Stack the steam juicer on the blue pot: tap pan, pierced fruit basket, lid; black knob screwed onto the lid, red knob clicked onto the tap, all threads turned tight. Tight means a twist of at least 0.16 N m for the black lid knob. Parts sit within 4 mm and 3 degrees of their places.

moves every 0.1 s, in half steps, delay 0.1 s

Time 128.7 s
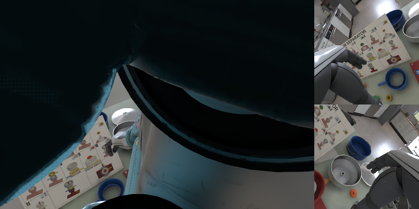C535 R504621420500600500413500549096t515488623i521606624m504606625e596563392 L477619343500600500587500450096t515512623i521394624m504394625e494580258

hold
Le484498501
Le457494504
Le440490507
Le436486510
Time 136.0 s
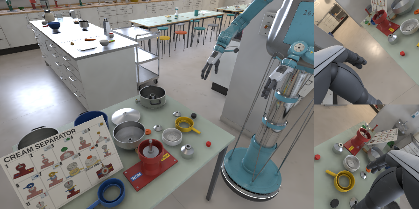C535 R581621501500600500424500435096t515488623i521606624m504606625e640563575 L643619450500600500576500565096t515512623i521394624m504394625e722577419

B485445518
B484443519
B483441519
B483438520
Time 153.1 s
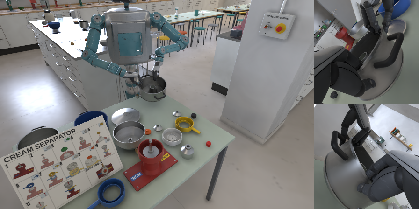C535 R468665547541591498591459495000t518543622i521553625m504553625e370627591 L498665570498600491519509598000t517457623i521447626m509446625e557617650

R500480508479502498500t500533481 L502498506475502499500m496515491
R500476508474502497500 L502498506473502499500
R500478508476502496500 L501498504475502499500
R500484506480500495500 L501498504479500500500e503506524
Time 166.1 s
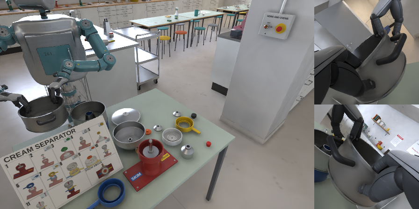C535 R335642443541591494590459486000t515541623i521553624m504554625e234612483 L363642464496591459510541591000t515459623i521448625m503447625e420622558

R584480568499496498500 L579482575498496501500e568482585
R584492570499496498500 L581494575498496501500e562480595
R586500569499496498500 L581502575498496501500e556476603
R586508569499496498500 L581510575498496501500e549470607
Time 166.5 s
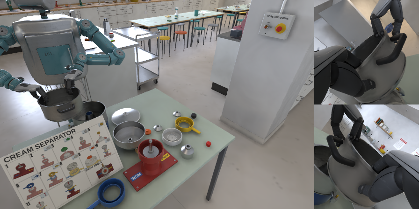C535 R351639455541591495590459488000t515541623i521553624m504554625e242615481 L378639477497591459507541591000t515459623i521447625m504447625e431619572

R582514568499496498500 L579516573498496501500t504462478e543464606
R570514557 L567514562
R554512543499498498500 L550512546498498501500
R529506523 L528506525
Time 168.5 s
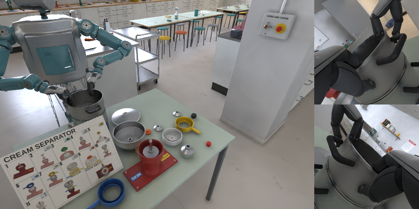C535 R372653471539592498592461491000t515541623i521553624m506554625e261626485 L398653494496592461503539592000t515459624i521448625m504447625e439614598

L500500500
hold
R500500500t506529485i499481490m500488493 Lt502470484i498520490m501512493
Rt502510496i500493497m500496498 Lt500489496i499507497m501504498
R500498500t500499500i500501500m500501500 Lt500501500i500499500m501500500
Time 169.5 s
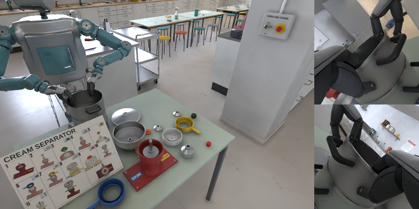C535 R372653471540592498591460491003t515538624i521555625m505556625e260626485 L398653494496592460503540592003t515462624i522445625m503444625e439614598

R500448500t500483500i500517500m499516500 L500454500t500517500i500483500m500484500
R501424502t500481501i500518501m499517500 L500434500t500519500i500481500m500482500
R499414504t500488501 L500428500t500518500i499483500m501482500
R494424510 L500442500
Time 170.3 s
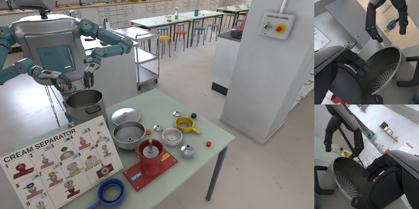C535 R370631475540592498591460491047t515516625i521578626m504578625e260620480 L398637494496592460503540592058t515489624i521417625m504417625e442607596

R476512546
R485512529
hold
hold
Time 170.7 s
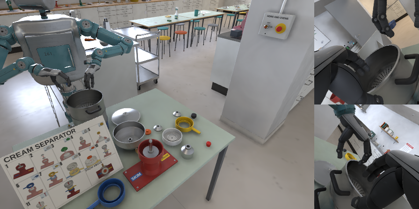C535 R365632485540592498591460491047t515516625i521578626m504578625e256623483 L398638494496592460503540592058t515490624i521417625m504417625e442607596

hold
B500501500
B499505500
B498511500
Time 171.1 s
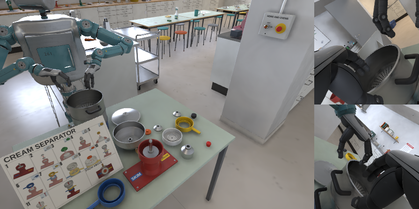C535 R365632485540592498591460491047t515516625i521578626m504578625e257623484 L398638494496592460503540592058t515490624i521417625m504417625e443607596

B497517500
B496523500
B495528500
B494533499
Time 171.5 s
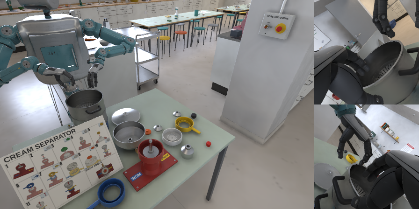C535 R371632489540592498591460491047t515516625i521578626m504578625e262623487 L403638498496592460503540592058t515490624i521417625m504417625e448607600

B493538499
B492543500
B491548500
B490552500
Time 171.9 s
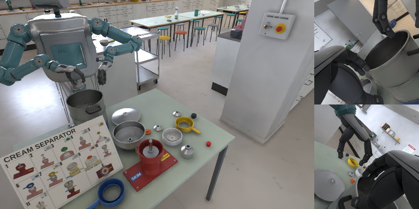C535 R386632500540592498591460491047t515516625i521578626m504578625e279623501 L419638510496592460503540592058t515490624i521417625m504417625e466607613

B490555499
B489558499
R500500500 B489562500
B488565500
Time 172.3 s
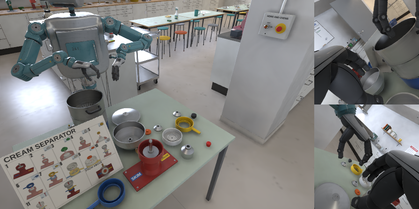C535 R403632513540592498591460491047t515516625i521578626m504578625e294623512 L436638523495592460503540592058t515490624i521417625m504417625e481607625

B488567499
B487569499
B487571500
B487572500
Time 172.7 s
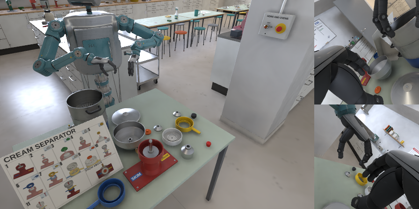C535 R427632531540592498591460491047t515516625i521578626m504578625e318623530 L460638540495592460503540592058t515490624i521417625m504417625e505607642

B487572499
B487572499
L498500501 B487571499
B487570500
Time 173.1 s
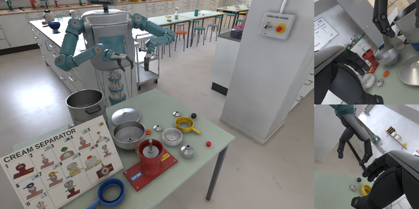C535 R452632550540592498591460490047t515516625i521578626m504578625e344623550 L485638560495592460503540592058t515490624i521417625m504417625e531607661

B487569500
B487568499
B488566499
B489563500
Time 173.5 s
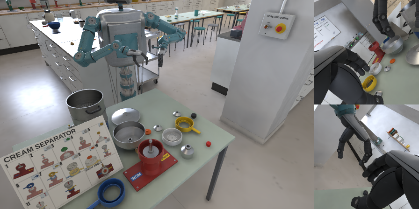C535 R477632569540592498591460490047t515516625i521578626m504578625e368623568 L510638578495592460503540592058t515490624i521417625m504417625e555607680

B489560500
B489556499
B490552499
B491548500
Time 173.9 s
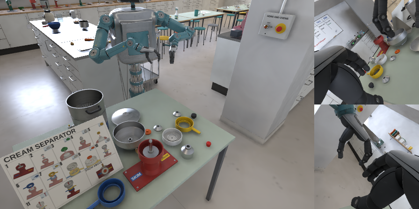C535 R501632587540592498591460490047t515516625i521578626m504578625e394623588 L534638596495592460504540591058t515490624i521417625m504417625e582607699

B492544500
B493540500
B494534500
B495529500
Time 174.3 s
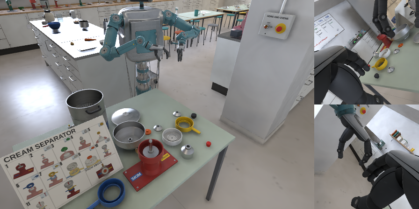C535 R515632597540592498591460490047t515516625i521578626m504578625e406623597 L548638607495592460504540591058t515490624i521417625m504417625e593607708

B496524499
B497518499
B497512500
B498507500
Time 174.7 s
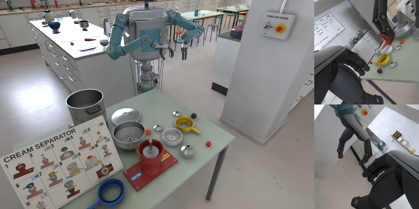C535 R524632604540592498591460490047t515516625i521578626m504578625e415623603 L557638613495591460504540591058t515490624i521417625m504417625e602607714

B501504499
B505507495
B510515490
B515525484
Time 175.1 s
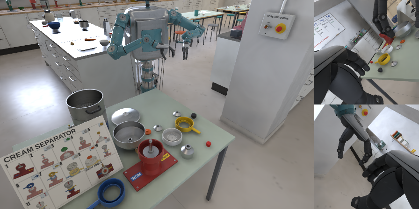C535 R525632604540592497591460490047t515516625i521578626m504578625e417623605 L558638613495592460504540591058t515490624i521417625m504417625e605607714

B520534478
B525541473
B529546470
B532550467
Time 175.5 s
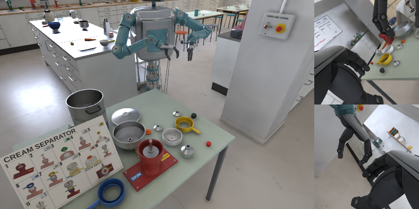C535 R535632600540592495590460484047t515516625i521578626m504578625e427623607 L569638607493592460510540591058t515490624i521417625m504417625e622607704

B534554464
B536556462
B536556462
B535555463
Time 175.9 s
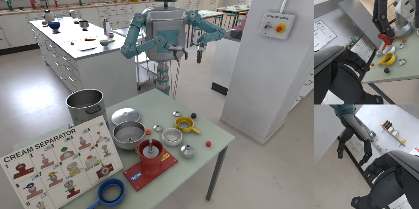C535 R552632590539592491588460474047t515516625i521578626m504578625e444623609 L586638593488592461520540589058t515490624i521417625m504417625e649607685

B534553464
B532550466
B529545470
B525539474
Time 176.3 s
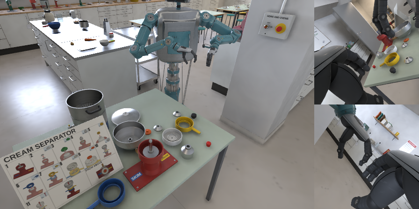C535 R569632577537592486584460464047t515516625i521578626m504578625e466623609 L603639576483592463531540586058t515490624i521417625m504417625e678607657

B520532478
B515525484
B509516490
B504507495
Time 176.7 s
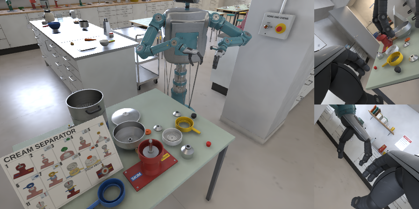C535 R576632570536592484582460459047t515516625i521578626m504578625e473623608 L610639568481592464535540585058t515490624i521417625m504417625e688607647

B504502498
B511503499
B520507499
B530511498
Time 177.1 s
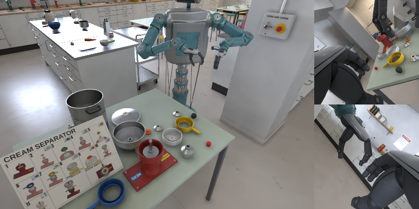C535 R577632568537592483581460458047t515516625i521578626m504578625e475623606 L611638565481591464536540584058t515490624i521417625m504417625e690607643

B539514497
B546517497
B552519496
B557520496
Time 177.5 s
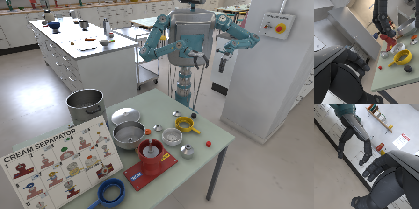C535 R583632553536592483581460458047t515516625i521578626m504578625e482623592 L617638549481592464537540584058t515490624i521417625m504417625e697607627

B560521495
B562522495
B564522495
B564522496
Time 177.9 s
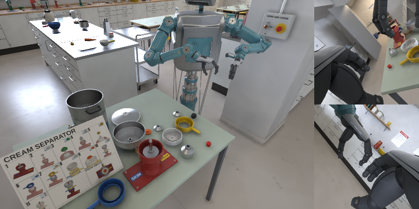C535 R593632527536592483581460456047t515516625i521578626m504578625e492623568 L627638523480592465538540583058t515490624i521417625m504417625e708607600

B562522496
B558520496
B554519496
B548517496
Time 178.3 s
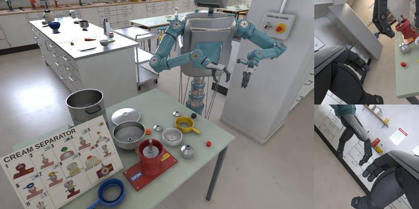C535 R603632500536592482580460455047t515516625i521578626m504578625e503623542 L637639496480592465539540583058t515490624i521417625m504417625e719607571

B542515496
B534512497
B526509498
B517505499
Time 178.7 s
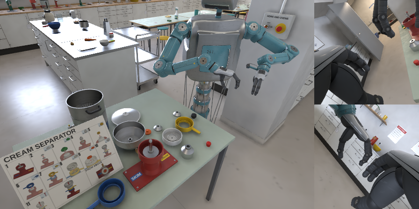C535 R610632481536592482580460454047t515516625i521578626m504578625e510623525 L643639476479592466540540582058t515490624i521417625m504417625e726607551

B507502500
hold
hold
hold
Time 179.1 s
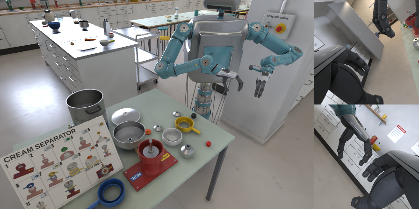C535 R611632477536592482580460454047t515516625i521578626m504578625e511623521 L645638472479592465540540582058t515490624i521417625m504417625e727607547

hold
hold
hold
R490520486506508500500
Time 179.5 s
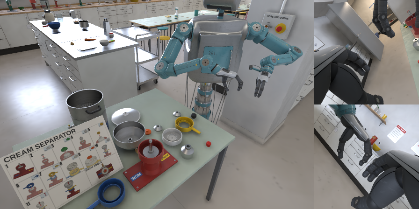C535 R611632477536592482580460454047t515516625i521578626m504578625e511623521 L645638473479592465540540582058t515490624i521417625m504417625e727607547

R477542469513518503500 L498502501500502500500
R467560457517526501500 L483508505503510497500
R464568452519528501500 L467516509507518496500
R461574449521530500500 L452522514510526493500
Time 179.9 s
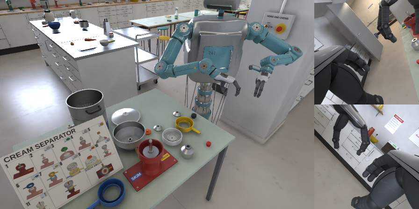C535 R607640472533593485574465443047t515516625i521578626m504578625e511625523 L644639473479592467543539582058t515490624i521417625m504417625e727607546

R460574447520532498500 L442528516512532490500
R461572449520532498500 L438528517512536490500
R461572451522532496500 L439530519512536490500
R461570451519532495500 L439530519511534488500
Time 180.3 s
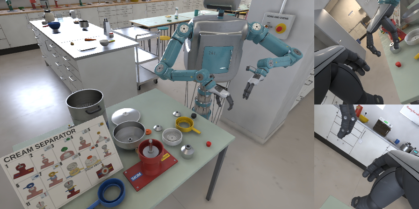C535 R598655462532595493559475423047t515516625i521578626m504578625e511629527 L632645477479595479562530573058t515490624i521417625m504417625e722608538

R461570451519532493500 L437528520509534489500
R461568451519532493500 L437528520509534487500
R462570453518532491500 L437530520509534487500
R462568455516532489500 L437530520507536488500
